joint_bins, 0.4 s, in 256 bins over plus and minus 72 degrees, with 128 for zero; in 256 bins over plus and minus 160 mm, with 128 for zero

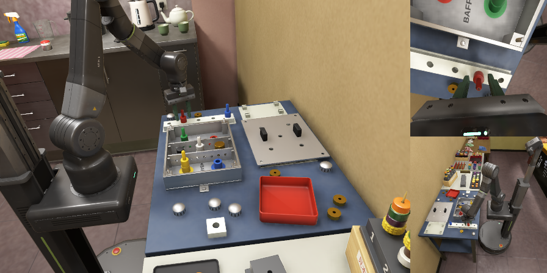R joints -52 34 103 0 44 -57, 362 286 49, 0 0 -100, -94 -33 0, 42. Torso joints 501. Base. Camera 438 -750 608, 0 84 -54, 99 -7 -10

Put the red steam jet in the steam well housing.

128 130 128 129 126 127 0 128 128 128 128
